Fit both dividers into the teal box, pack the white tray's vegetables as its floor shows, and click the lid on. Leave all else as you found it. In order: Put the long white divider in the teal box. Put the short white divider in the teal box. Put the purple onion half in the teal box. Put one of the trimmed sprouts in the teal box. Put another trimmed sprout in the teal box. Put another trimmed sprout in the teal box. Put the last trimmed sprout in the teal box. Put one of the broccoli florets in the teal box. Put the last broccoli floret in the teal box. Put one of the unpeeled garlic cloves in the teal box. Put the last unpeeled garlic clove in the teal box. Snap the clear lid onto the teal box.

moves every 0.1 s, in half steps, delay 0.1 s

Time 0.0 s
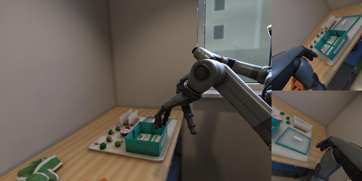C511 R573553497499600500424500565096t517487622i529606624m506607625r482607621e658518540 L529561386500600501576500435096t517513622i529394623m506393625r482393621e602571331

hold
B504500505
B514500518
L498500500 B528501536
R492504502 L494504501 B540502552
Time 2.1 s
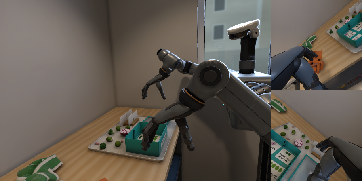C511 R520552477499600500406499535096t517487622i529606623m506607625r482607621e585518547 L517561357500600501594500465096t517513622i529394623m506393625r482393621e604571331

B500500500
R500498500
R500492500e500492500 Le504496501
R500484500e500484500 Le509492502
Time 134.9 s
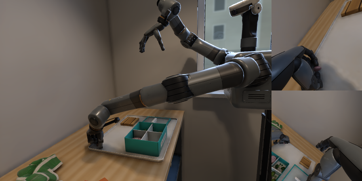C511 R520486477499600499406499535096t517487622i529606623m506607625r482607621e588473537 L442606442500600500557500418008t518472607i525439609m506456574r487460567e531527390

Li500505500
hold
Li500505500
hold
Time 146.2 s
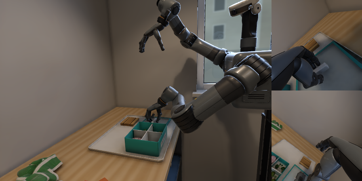C511 R520486477499600499406499535096t517487622i529606623m506607625r482607621e588473537 L521600503497600501590504457027t517475623i526431625m506431625r487460566e543558400

Lt499500501i500504500m500503500
Lt500496500i499506500m500505500
Lt500495500m500505500
Lt500495500i499506500m500505500
Lt500495500i499506500m500505500
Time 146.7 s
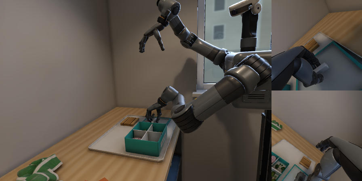C511 R520486477499600499406499535096t517487622i529606623m506607625r482607621e588473537 L522599503497600501590503457021t517473624i525436625m506435625r487460566e543558400

Lt500494500i499506500m500505500
Lt500493500i499507500m500506500
Lt500492499i500501499m500506499
Lt500492499m500500499
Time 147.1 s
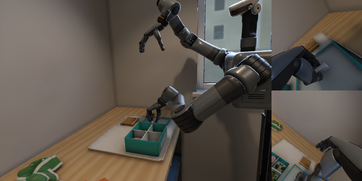C511 R520486477499600499406499535096t517487622i529606623m506607625r482607621e588473537 L521599503497600501590504457012t516470625i524442626m506441625r487460566e543558400

Lt501493498i500506498m500502499
L500504500t502486496i499510498m500506498r500500498
Lt502481493i499514496m500510496r500500497
L500500500t502480493i499514495m500510495
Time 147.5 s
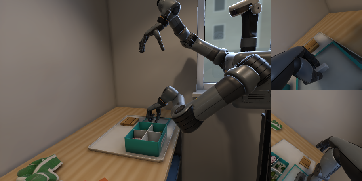C511 R520486477499600499406499535096t517487622i529606623m506607625r482607621e588473537 L521599503497600501590504457009t516468624i524442625m506442625r487460565e543558400

L500486500r500500497e492490500
L500466498i499512496r500500497e488484501
L499440496t503479493m500508496e486478501
L500422490r500500497
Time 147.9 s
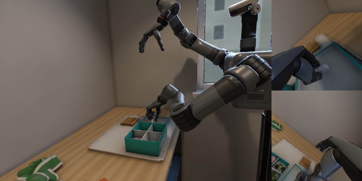C511 R519486477499600499406500535096t517487622i529606623m506607625r482607621e588473537 L521595503497600501590503457008t516468624i524443625m506442624r487460561e542556400

L494414473500498500500
L489416453
L482436430500496500500r500499498
L478460413498496500500e501482424
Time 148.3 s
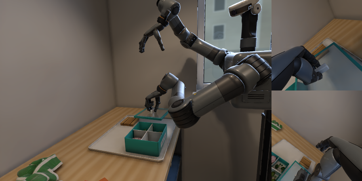C511 R519486477499600499406499535096t517487622i529606623m506607625r482607621e588473537 L520577496497600502591504458009t516468624i524443626m506442624r487460559e539551396

L476484405498496500500e511484411
L476498403r500499499e519486405
L476506405500496498500e528486405
L476506405
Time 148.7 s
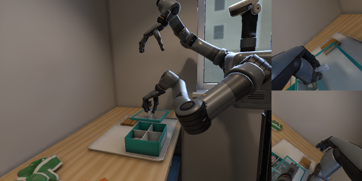C511 R519486477499600499406499535096t517487622i529606623m506607625r482607621e588473537 L514575475497600502592504460009t516468624i524443626m506442624r487458557e542548378

L476506403498496500500
L478508403
L477506409500496500500
L479506417e547456428
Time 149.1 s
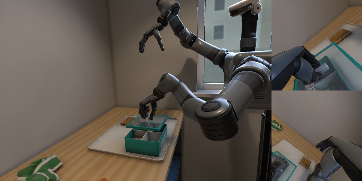C511 R519486477499600499406500535096t517487622i529606623m506607625r482607621e588473537 L509576454497600501593503463009t516468624i524443626m506442624r487458557e551544358

L484512438498498500500e537464446
L491516461498498500500e524478470
L496512482
L497504495
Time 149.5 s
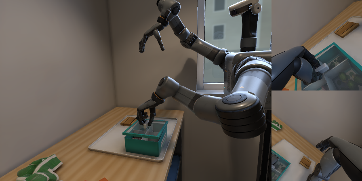C511 R519486476499600499406499535096t517487622i529606623m506607625r482607621e588473537 L506579442497600501593503464009t516468624i524443626m506442624r487458557e559536346

hold
hold
L502502502502500500500
L503504503506498499500
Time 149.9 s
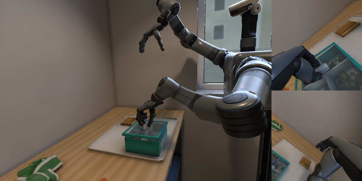C511 R519486477499600499406499535096t517487622i529606623m506607625r482607621e588473537 L506579442497600501593503465008t516468624i524443626m506442624r487458557e560536345

L503506503508498498500
L503506503506498499500
L500508502504498499500
L500508500
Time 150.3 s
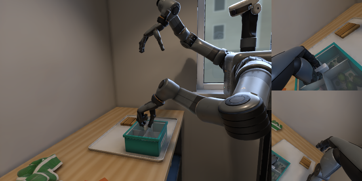C511 R519486477499600499406499535096t517487622i529606623m506607625r482607621e588473537 L506581443498600506594504466009t516468624i524443626m506442624r487458557e561538345

L500510500
L502512500
L502514500
L500512500
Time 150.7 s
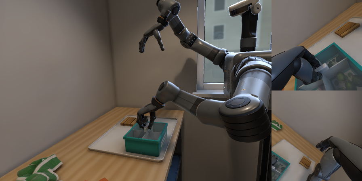C511 R519486477499600499406499535096t517487622i529606623m506607625r482607621e588473537 L506583443498600506594504466008t516468624i524443626m506442624r487458557e561538345

L500512500
Lt504479493i499512495m500508497r500499499
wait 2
L500518500
L500524500
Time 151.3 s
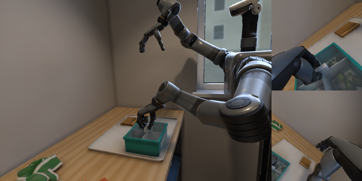C511 R520486476499600499406499535096t517487622i529606623m506607625r482607621e588473537 L506583443498600506594504466008t516468624i524443625m506442625r486457556e561539345

L500532498
L500536498
L500536498
hold
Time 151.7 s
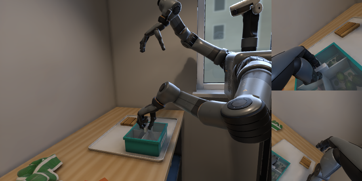C511 R521486476499600499406499535096t517487622i529606623m506607625r482607621e588473537 L506584443497600507594505466008t516467624i524443625m506442625r486457556e562539345

hold
L498530498
L498522498
L498514500
L500506500
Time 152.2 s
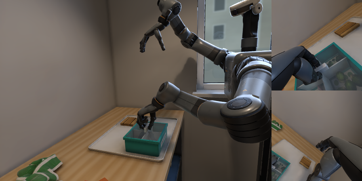C511 R520486477499600499406499535096t517487622i529606623m506607625r482607621e588473537 L506584443498600506594504466008t516467624i524443625m506442625r486457556e561539345

L500500500
L500494500
L500492500500500502500
hold
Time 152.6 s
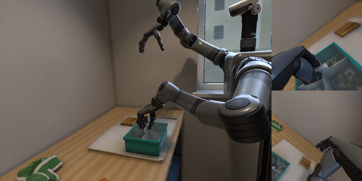C511 R519486477499600499406500535096t517487622i529606623m506607625r482607621e588473537 L506583443498600506594504466009t516467624i524443625m506442625r486457556e561539345

Lt502480493m500509496
hold
hold
hold
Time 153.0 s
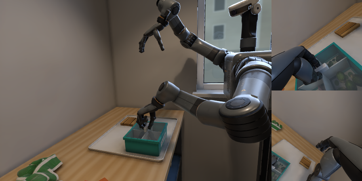C511 R519486477499600499406500535096t517487622i529606623m506607625r482607621e588473537 L506583443498600506594504466009t516468624i524443625m506442625r486457556e561539345

L500498500t502484495i499510497m500507497
L500500500t501494499i500504499m500503499
Lt500501500i500499500m500499500
L502494502t500501500
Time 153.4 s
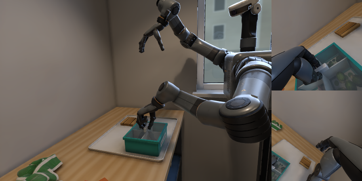C511 R519486477499600499406500535096t517487622i529606623m506607625r482607621e588473537 L506583443497600506594505466009t516468624i524443626m506442625r486457556e562539345

L502482500t500501500i500498500m500498500
L502466500t500502500i500498500m500498500
L503444495t500504499i501494499m500495499r500501501
L499428486t501509499i501489499m500490499r500501505e497452488
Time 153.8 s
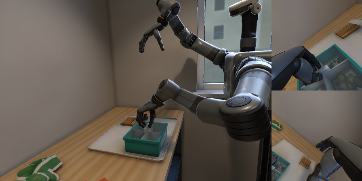C511 R519486477499600499406499535096t517487622i529606623m506607625r482607621e588473537 L506579443497600506594505466014t516470624i525440626m506440625r486457556e561537345

L494428466t501513499i501485499m500486499r500503506e511432477
L491434451t501515500i502484500m500484500r500502507
L492448448t500509500r500501505
L492462457r500500504
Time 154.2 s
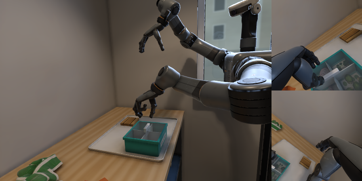C511 R519486477499600499406500535096t517487622i529606623m506607625r482607621e588473537 L505564436497600507594505467040t517482623i526426625m506426624r487460562e564524340

L497480476498500498500
L498494492r500500502
hold
hold
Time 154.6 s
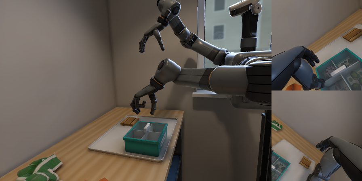C511 R520486477499600499406499535096t517487622i529606623m506607625r482607621e588473537 L504559430498600506594504466050t516487623i527420625m506420624r487460566e569515336

hold
hold
hold
hold
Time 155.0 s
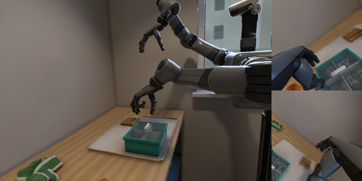C511 R520486477499600499406499535096t517487622i529606623m506607625r482607621e588473537 L504559430498600506594504466050t516487623i527420625m506420624r487460567e568515336

hold
hold
hold
hold
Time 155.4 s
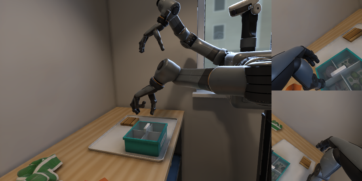C511 R519486477499600499406499535096t517487622i529606623m506607625r482607621e588473537 L504559430498600506594504466050t516487623i527420625m506420624r487460567e568515336

hold
hold
hold
hold
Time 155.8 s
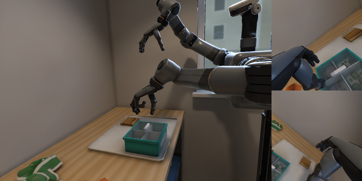C511 R519486477499600499406499535096t517487622i529606623m506607625r482607621e588473537 L504559430498600506594504466050t516487623i527420625m506420624r487460567e568515336

done
